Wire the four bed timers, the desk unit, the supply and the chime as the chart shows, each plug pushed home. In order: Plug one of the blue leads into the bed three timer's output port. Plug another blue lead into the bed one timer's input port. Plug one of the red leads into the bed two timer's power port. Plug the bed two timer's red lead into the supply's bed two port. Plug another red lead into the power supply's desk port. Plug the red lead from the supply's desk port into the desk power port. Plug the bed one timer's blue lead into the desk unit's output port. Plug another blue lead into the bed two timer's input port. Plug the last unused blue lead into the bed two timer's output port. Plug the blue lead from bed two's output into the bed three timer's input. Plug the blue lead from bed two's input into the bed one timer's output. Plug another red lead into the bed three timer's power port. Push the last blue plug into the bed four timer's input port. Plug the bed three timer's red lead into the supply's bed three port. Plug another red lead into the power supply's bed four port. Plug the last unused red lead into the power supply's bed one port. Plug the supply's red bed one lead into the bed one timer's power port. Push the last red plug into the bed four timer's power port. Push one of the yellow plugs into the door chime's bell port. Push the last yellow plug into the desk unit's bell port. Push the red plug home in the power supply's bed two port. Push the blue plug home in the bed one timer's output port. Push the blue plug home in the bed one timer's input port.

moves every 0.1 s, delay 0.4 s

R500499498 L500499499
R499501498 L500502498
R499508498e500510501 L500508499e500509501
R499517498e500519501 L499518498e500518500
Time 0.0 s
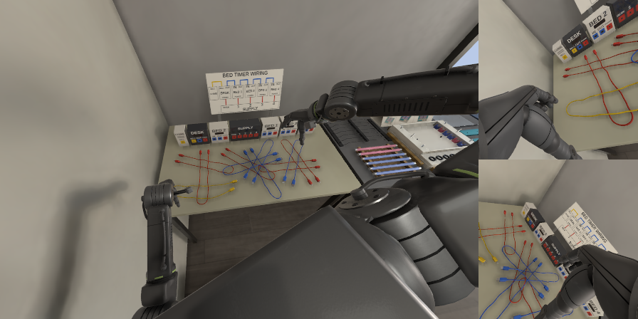C552 R545596357500600500452500588080t513490603i518589604m503590605r489590602l476588586e606520290 L432648325500600500548500412081t513510603i518411604m503410605r489410602l476412586e452624232 E471552

R500527499e500527501 L499527499e500526500
R500533499e501532502 L499533499e500529499
R500533499e500532502 L500533499e500529499
R499531498e500531502 L500531499e500529499
R499528498e500529501 L500528498e500529500
R499525498e500528499 L499525498e500529501
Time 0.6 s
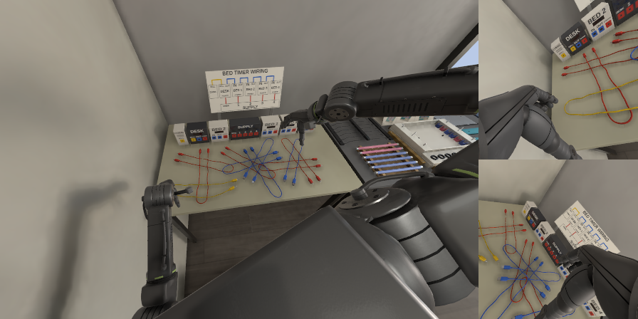C552 R545596357500600500452500588080t513490603i518589604m503590605r489590602l476588586e606520290 L432648325500600500548500412081t513510603i518411604m503410605r489410602l476412586e452624232 E471552

R500518498e499523498 L499518498e500526502
L499510499
hold
L500501499
hold
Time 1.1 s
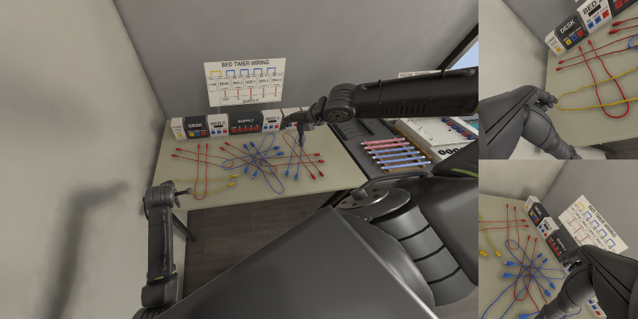C552 R545598357500600500452500588080t513490603i518589604m503590605r489590602l476588586e606521291 L432650325500600500548500412081t513510603i518411604m503410605r489410602l476412586e452624232 E471552

hold
E507500
E529499
E561497
E588496
E599496
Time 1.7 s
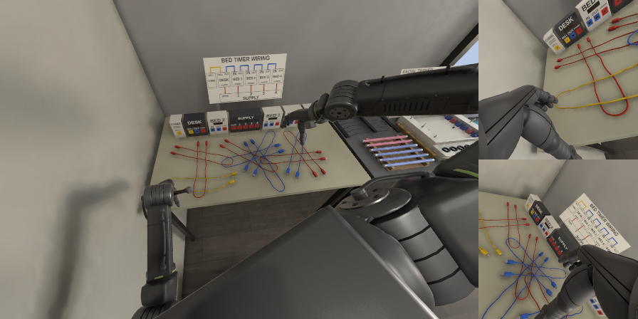C552 R545596357500600500452500588080t513490603i518589604m503590605r489590602l476588586e606520290 L432648325500600500548500412081t513510603i518411604m503410605r489410602l476412586e452624233 E471552

E587496
E558497
hold
hold
hold
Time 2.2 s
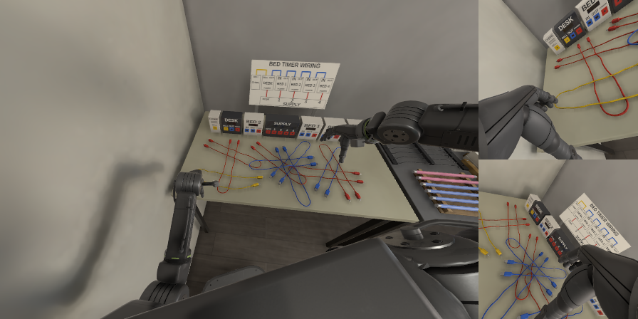C551 R580596337500600500481500598080t513490603i518589604m503590605r489590602l476588586e618520254 L463648340500600500519500402081t513510603i518411604m503410605r489410602l476412586e453624246 E488551

hold
hold
hold
L498500499
L489502494500498498500
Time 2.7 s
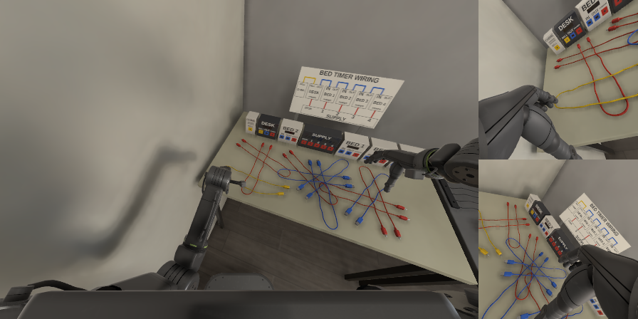C550 R600596318500600500501500600080t513490603i518589604m503590605r489590602l476588586e620520229 L485648345500600500499500400081t513510603i518411604m503410605r489410602l476412586e457624254 E500550

L468505483499494496500e480506482
L441507468499490492500e461509464
L419502452500487490500e443508447
L413493442501487490500e434503438
L423483442502490493500e437496440
R499499499 L445481454502494496500e451492454
L470485471e469493473
L487492486500499499500e485496488
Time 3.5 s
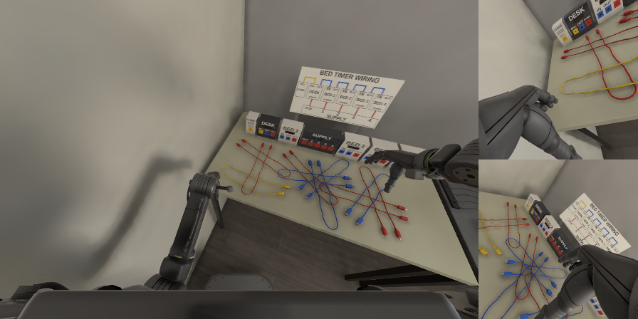C550 R599596318500600500501500600080t513490603i518589604m503590605r489590602l476588586e619520229 L471650337507600499508499400081t513510603i518411604m503410605r489410602l476412586e447627245 E500550

hold
hold
hold
hold
hold
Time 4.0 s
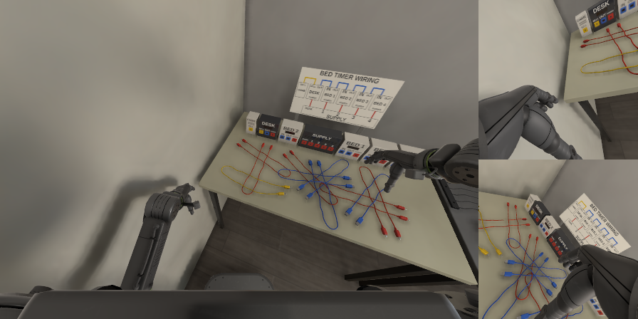C550 R600596318500600500501500600080t513490603i518589604m503590605r489590602l476588586e620521230 L451645322513599503517500401081t513510603i518411604m503410605r489410602l476412586e430625229 E500550

hold
L498499499
hold
hold
L498500498
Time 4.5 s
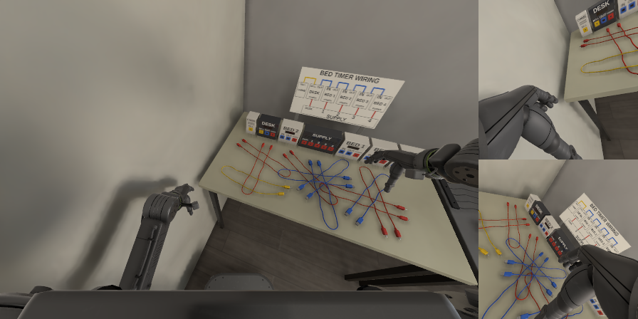C550 R600596318500600500501500600080t513490603i518589604m503590605r489590602l476588586e620521230 L451645321513599502517500401081t513510603i518411604m503410605r489410602l476412586e429625229 E500550

hold
hold
hold
hold
B503497498
B508491493
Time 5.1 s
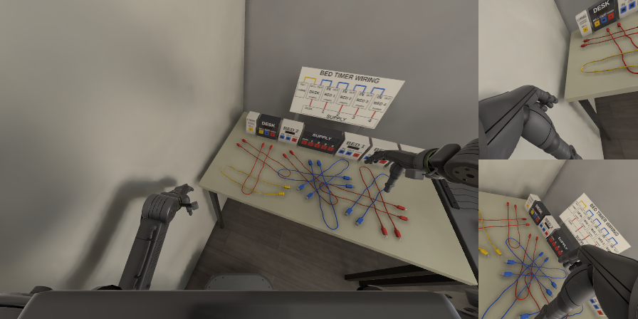C550 R600596318500600500501500600080t513490603i518589604m503590605r489590602l476588586e620521230 L450645321513599502517500401081t513510603i518411604m503410605r489410602l476412586e429625228 E500550

B514482488
B521474482
B527467477
B532461473
B536455469
B539451466
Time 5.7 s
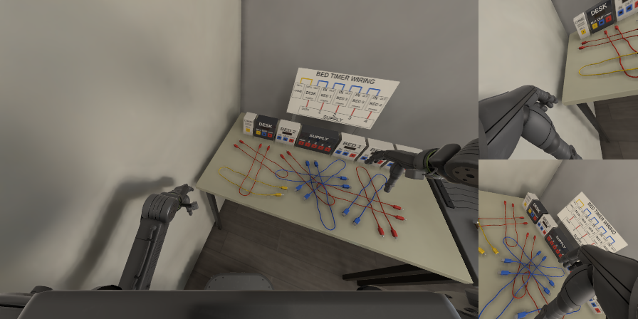C550 R600596318500600500501500600080t513490603i518589604m503590605r489590602l476588586e622521231 L451645322514599502517500401081t513510603i518411604m503410605r489410602l476412586e431625229 E500550

B542448464
B543446463
B543445462
B543446462
B542448464
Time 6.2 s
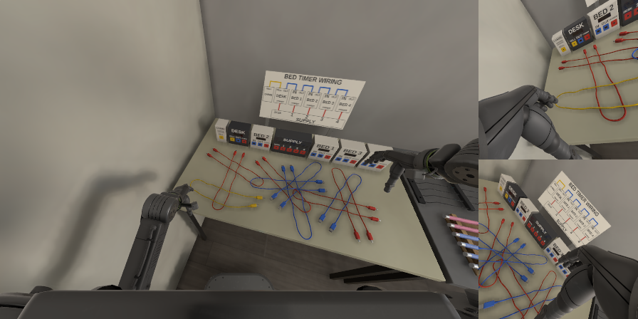C550 R600596318500600500501500600080t513490603i518589604m503590605r489590602l476588586e621521230 L450645321514599502517500401081t513510603i518411604m503410605r489410602l476412586e429625228 E500550

B539451466
B535456470
B531462473
B526468478
B520475483
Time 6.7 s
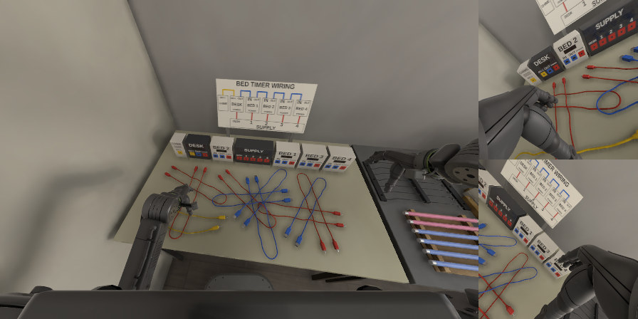C550 R600596318500600500501500600080t513490603i518589604m503590605r489590602l476588586e619520229 L450645321513599502517500401081t513510603i518411604m503410605r489410602l476412586e428625228 E500550

B514483488
B507492494
hold
hold
hold
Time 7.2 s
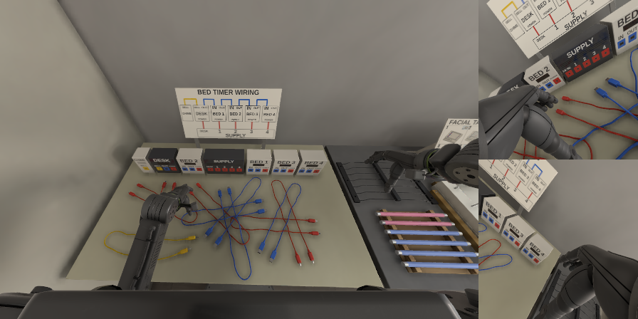C550 R599596317500600500501500600080t513490603i518589604m503590605r489590602l476588586e619520229 L449645321513599502517500401081t513510603i518411604m503410605r489410602l476412586e428625227 E500550

hold
hold
hold
R499499499
hold
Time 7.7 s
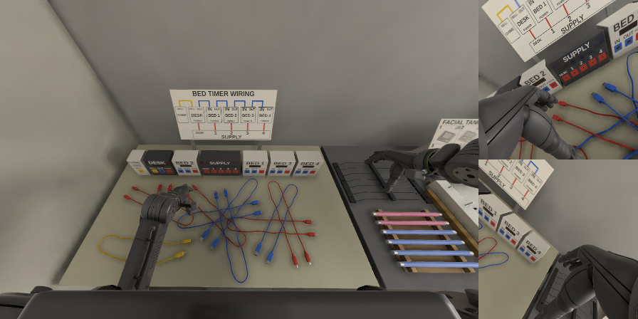C550 R600596318500600500501500600080t513490603i518589604m503590605r489590602l476588586e621520230 L450645321514599502517500401081t513510603i518411604m503410605r489410602l476412586e429625228 E500550

hold
hold
hold
L493497498500498500500t500497501i500503501m500503500r500503500l500502501
L485494496500495500500t500492501i500509501m500509500r500509500l500506503
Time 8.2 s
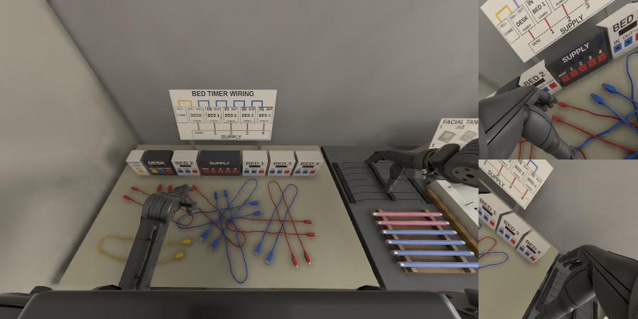C550 R600596318500600500501500600080t513490603i518589604m503590605r489590602l476588586e620521230 L450645321513599502517500401081t513510603i518411604m503410605r489410602l476412586e429625228 E500550

L469493492500489500500t500488501i500512501m500512500r500512500l500508504
L455493489500484500500t500488500i500512500m500512500r500512500
L442496486500479500500t500489500i500511500m500512500r500512500l501506503
L435497485500476500500t500489500i500511500m500512500r500512500l501509502
L431499483500475500500t500487500i500511500m500512500r500512500l500513502
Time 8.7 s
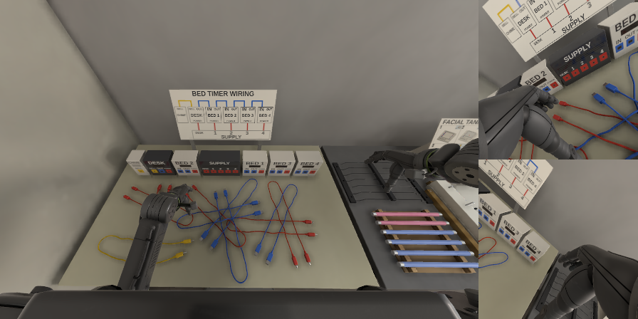C550 R600596318500600500501500600080t513490603i518589604m503590605r489590602l476588586e620521230 L448644321513599502518500402081t513508604i518415605m503414605r490413602l476414587e428625228 E500550

L430500483500474500500t500488500i500511500m500512500r500511500l500514501
L432500484500475501500t500496500i500502500m500501500r500506500l500508500
L436500485500476501500t501484497i500509498m500504499r500504500l500506500
L449500488500481501500t500499500i500503500m500503500r500502500l500502500
L463500491500486501500t500494498i500506499m500504499l500502500
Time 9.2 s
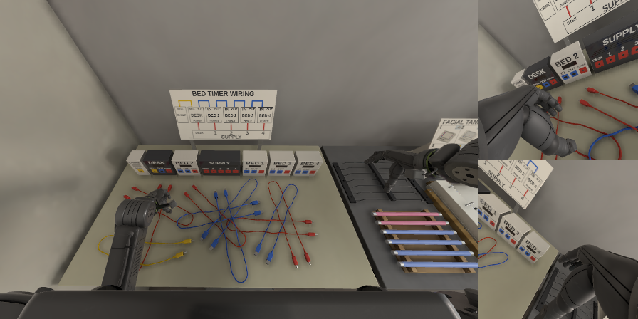C550 R600596318500600500501500600080t513490603i518589604m503590605r489590602l476588586e620521230 L428642317513599506543499410044t513489605i518433606m503433605r490433602l477428592e426623222 E500550

L478500494t501484495i500511498m500507499
L489500497t500502500i500499500m500501500
Lt499506502m500499501
Lt499511503
hold
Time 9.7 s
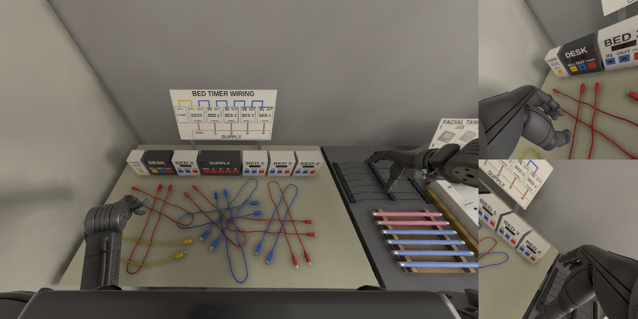C550 R600596318500600500501500600080t513490603i518589604m503590605r489590602l476588586e620521230 L405642312511599509567500426025t513478604i518442605m503440605r490440602l477438592e425622219 E500550

hold
R499501499
R496511497499497500500
R489530493497493501500e509523506
R477554487494486502500e514540513
R461577481492479503500e517559520
